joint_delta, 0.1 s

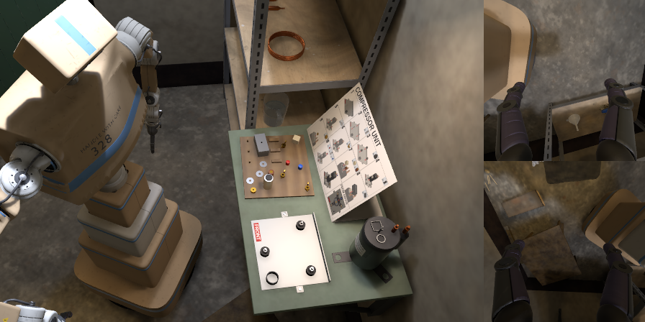R joints 53 94 -99 112 -46 -13 -18, 158 -521 830, -1 1 -100, -51 86 1, 126, tips 0 -74 146, 0 73 147. L joints -21 39 -61 64 -3 -28 -1, -72 402 559, -13 10 -99, -33 93 14, 126, tips 0 75 146, 0 -74 147. Torso joints 569. Base. Camera 672 -581 2181, -16 52 -84, 93 35 4

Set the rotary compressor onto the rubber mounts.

R469504533505500501502500t500500500i500500500 L492505511514501493493500 T475 B500500500
